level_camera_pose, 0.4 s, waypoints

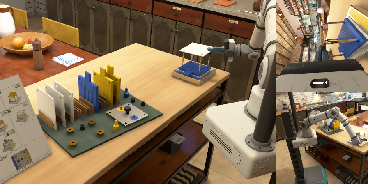R 411 619 1640, -99 8 13, 8 100 1, 3. Base. Camera 775, 3 48 88, 100 -5 0
R603655660401508513508600501003 B500500500

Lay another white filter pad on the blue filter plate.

R603657660401508513508600501000
